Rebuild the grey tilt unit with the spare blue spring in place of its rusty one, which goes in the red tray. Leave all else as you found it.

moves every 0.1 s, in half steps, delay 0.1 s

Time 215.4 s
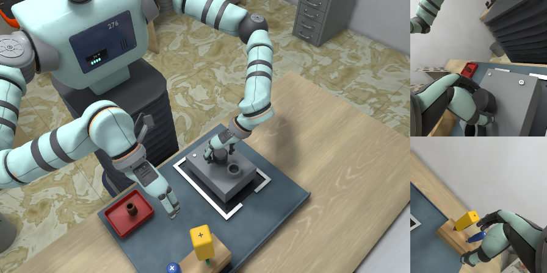C552 R465645321502600500567498425062t512502605i518577606m503577605e377622328 L497685376501600501590498543051t513492605i518428606m503429605e523630452

L498496502498394502500
L497496503498398502500
L495496503500402502500e504498517
L496496501500404502500e496536507
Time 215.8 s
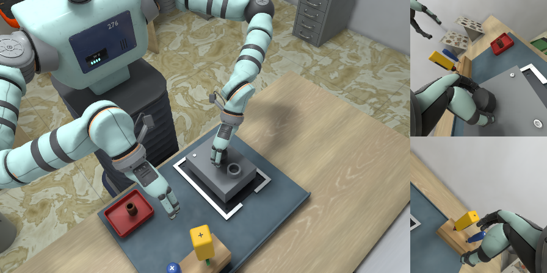C552 R465645321502600500567498425062t512502605i518577606m503577605e377622328 L496685376500600502532498595050t513492605i518429606m504429606e528623464

L498496500498400500500
L500496500498394498500
L500496500498390498500
L498496500498390498500
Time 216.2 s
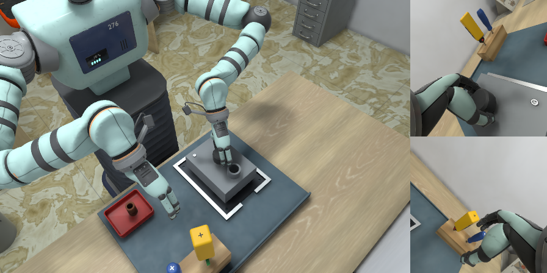C552 R465645321502600500567498425062t512502605i518577606m503577605e377622327 L496685376499600501456499590050t513492605i518429606m504430606e526630462

L498496500500398498500t500496500i500504500m500505500
L498496500500416498500t500491500
L498496502501442496500t500496500i500504500m500505500
L499496504502472498500t500501500i500505500m500505500
